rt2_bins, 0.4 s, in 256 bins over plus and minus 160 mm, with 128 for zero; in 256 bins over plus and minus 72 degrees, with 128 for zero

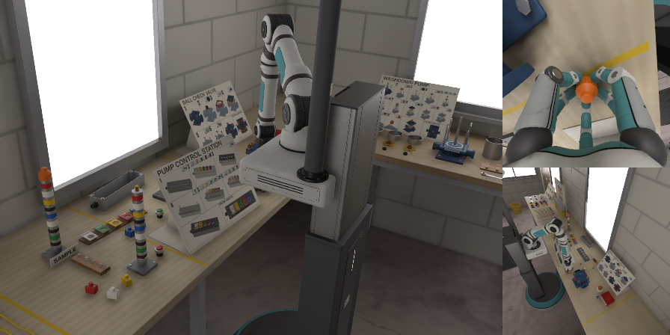R 329 -253 795, 0 0 -100, -13 99 0, 33, tips 0 -24 146, 23 -8 146, 14 20 146, -15 20 146, -22 -7 147. Base. Camera -506 1332 1744, 44 -79 -43, -86 -51 4

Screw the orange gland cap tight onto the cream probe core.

0 128 128 141 128 128 128 232 128 136 124 117 132 121 121 118 121 135 118 121 139 133 121 128 128 128
